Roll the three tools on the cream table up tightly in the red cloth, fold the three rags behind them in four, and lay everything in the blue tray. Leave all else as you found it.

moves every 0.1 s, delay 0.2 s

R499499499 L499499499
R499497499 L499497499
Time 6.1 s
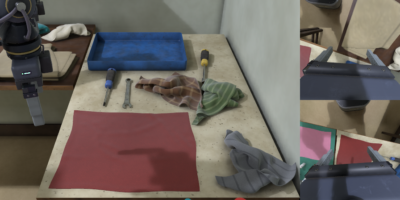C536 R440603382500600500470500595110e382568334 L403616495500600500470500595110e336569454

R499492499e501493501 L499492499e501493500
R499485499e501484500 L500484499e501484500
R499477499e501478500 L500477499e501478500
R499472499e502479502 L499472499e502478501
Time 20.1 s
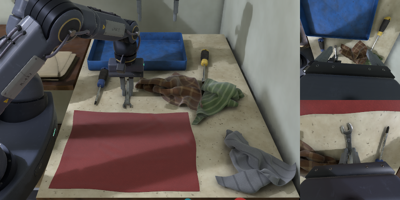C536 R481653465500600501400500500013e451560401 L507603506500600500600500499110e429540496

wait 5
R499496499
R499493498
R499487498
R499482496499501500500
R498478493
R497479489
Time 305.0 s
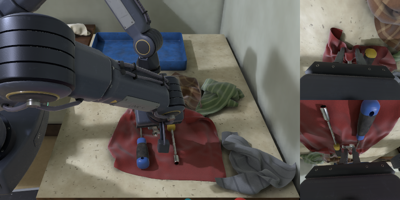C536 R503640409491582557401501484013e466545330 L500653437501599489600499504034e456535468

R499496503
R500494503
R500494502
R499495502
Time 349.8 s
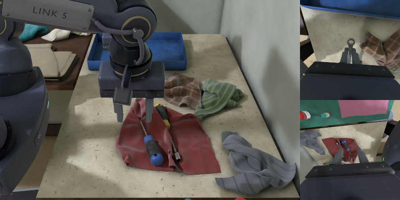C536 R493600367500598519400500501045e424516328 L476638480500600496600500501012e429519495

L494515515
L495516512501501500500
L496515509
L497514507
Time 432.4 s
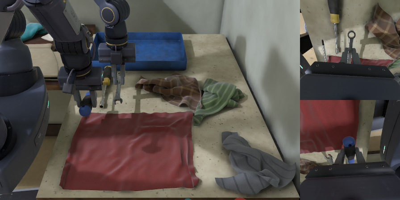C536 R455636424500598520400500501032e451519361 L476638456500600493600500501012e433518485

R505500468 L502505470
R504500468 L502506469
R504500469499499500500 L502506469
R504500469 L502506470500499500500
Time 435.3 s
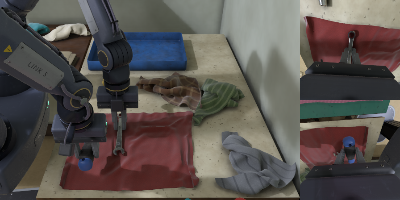C536 R463639380500598520400501497032e435519330 L479651419500600494600500502012e450528457

L499502501
hold
hold
hold
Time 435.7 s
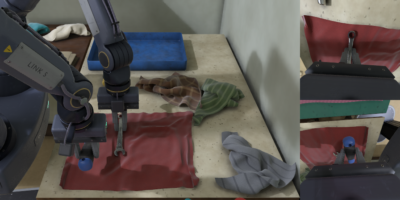C536 R463639380500598520400501497032e435519330 L479652419500600493600500503012e450529458

L499499500500500500515
L499499500500500500512
hold
hold
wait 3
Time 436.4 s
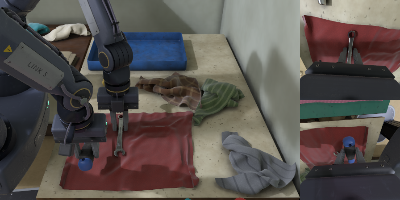C536 R463639380500598520400501497032e435519330 L479652419500600493600500503024e450529457

hold
L499497501
L499493501
L499487503
R500499501 L498481506
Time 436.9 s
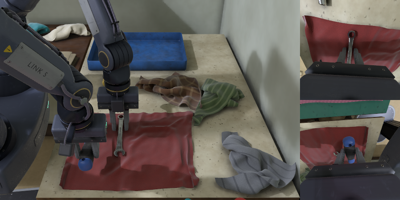C536 R463639380500598520400501497032e435519330 L479651419500600493600500503024e450528458

R502499501 L497478514500501500500
R504500502 L495478522
R505500502 L493482531501501500500
R506501502 L491486537501501500500
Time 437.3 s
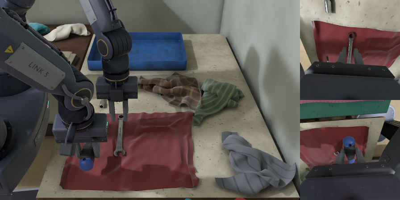C536 R464639380500598520400501497032e436519330 L478643424500600493600500502024e445523465

R506501502 L491488540501501500500
R507501503 L491489540501501500500
R507500503 L491489540
R507501502 L490490541501501501500
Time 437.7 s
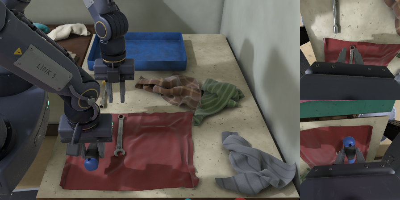C536 R467639381500598520400500497032e438520330 L475638440500600494600500500024e437519476

R508502502500501501500 L490493541
R509504502 L489496540501501500500
R511505502500500500500 L488498540
R511506502 L487500540
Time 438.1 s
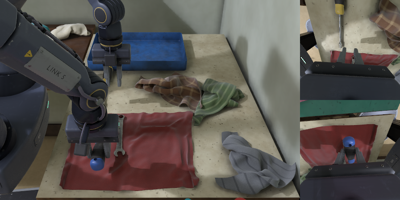C536 R470640382499598520400499498032e442522330 L471635456500600495600500499024e429516486

R511506502 L487501539
R511506502 L488501539
R511506502 L488502537
R510507502 L489505536
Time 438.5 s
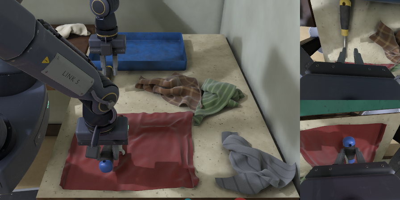C536 R475643382499598520400500498032e447525331 L466635473500600495600500499024e422515494

R508508502 L490510529
R505509502 L492514522
R503508501 L494514514
R501505500 L496511508
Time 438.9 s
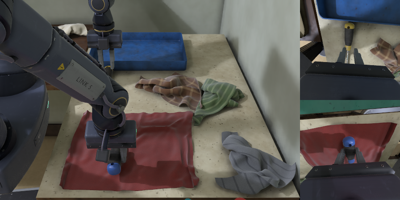C536 R479647383499598520400500498032e451528332 L463639485500600495600500499024e419516498

R500502500 L498507504
L499503501
hold
hold
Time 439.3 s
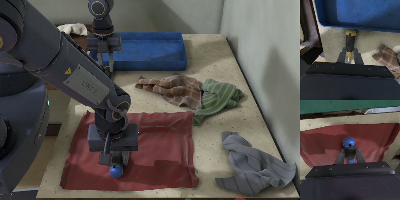C536 R480649383499598520400500498032e453529332 L462643488500600495600500499024e422518499

hold
hold
R499499499
L499499499
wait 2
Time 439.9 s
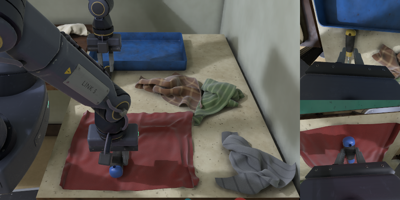C536 R480649383499598520400500498032e453529332 L462643487500600495600500499024e422518499

hold
R499500500
R499501500
R499502500
R500502500
R500502500
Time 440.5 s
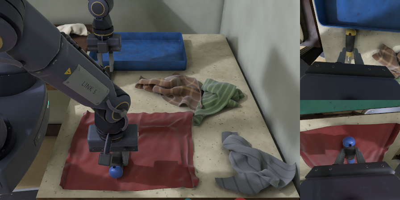C536 R480649383499598520400500498032e453529332 L462643487500600495600500499024e422517499

R499502500
R499499500
hold
hold
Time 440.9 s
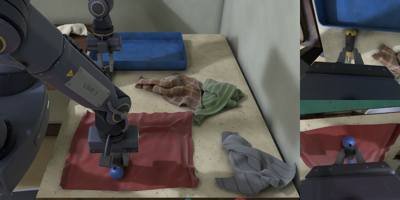C536 R480650383499598520400500498032e453530332 L462643487500600495600500499024e422517499

hold
hold
hold
R499500500500500500514 L499499500500500500520
R499500500500500500509
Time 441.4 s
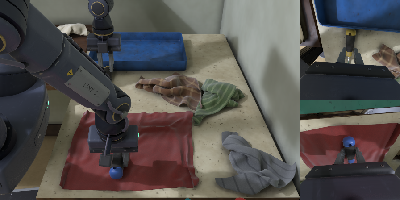C536 R480650383499598520400500498032e453530332 L462643487500600495600500499024e422517499

hold
hold
hold
hold
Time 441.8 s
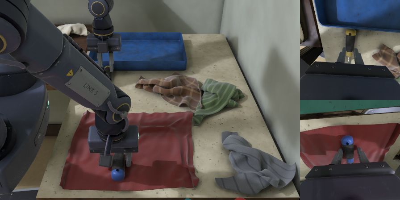C536 R480650383499598520400500498041e454530332 L462643487500600495600500499040e421517499

hold
hold
R499499500
R499497500 L499500501
R499495500 L499500502
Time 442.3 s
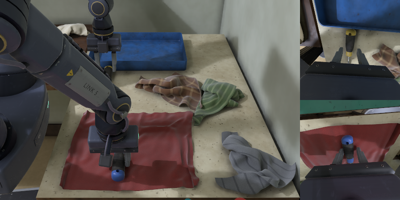C536 R480650383499598520400500498041e454530332 L462643487500600495600500499044e421517499

R499492500 L499501505
R499488499 L498501508501500500500
R499484499 L498502510
R498482498499500500500 L498503510
